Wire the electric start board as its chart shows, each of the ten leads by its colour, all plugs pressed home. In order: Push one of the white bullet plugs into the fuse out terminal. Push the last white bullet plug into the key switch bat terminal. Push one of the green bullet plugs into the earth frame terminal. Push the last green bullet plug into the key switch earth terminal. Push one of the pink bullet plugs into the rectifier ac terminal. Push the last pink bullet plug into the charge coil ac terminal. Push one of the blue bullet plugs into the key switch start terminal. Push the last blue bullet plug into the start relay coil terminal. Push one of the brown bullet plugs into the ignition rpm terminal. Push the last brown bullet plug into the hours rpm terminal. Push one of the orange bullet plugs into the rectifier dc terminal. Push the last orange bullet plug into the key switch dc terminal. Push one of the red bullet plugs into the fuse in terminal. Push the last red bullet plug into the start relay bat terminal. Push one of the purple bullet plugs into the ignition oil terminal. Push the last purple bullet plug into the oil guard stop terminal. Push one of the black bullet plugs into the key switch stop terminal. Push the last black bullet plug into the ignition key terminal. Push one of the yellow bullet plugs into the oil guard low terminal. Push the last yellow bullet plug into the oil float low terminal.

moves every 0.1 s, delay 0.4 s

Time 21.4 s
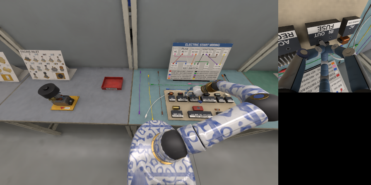C555 R603669367456586527427448545000t500494646i508506643m493505644e606569287 E500555

Rt500501500
hold
R501503499
R501505499
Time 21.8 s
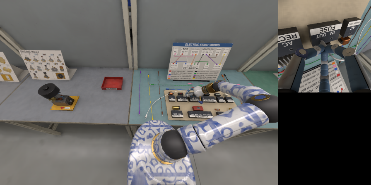C555 R603669366456586528427448545002t500491647i508505643m493504644e607569286 E500555

R502508498
R502510498
R501510499
R500508500
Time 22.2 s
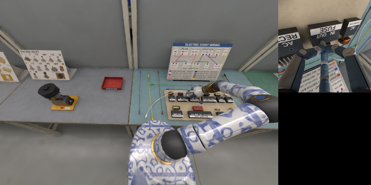C555 R604669366456586528427448545002t500491647i508505643m493504644e607569286 E500555

R501509499
Rm509495495
Ri491494495
R499505500m509493494
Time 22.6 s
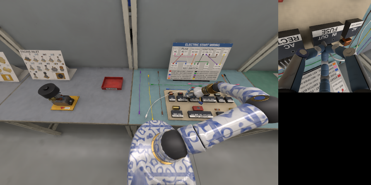C555 R604670366456585528427448545002t500492647i508506643m493505644e608570286 E500555

R498501501
R498498501i491494495
R498496501
R499496500
